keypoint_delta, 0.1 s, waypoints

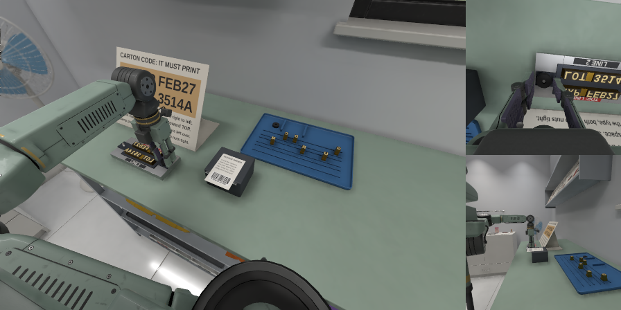R -224 441 409, 0 100 0, -94 0 35, 35. Base. Head 21 46. Camera 1319, 0 73 69, 100 0 0

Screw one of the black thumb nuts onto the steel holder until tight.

R500500500493499551506499449 B500500500 E499500
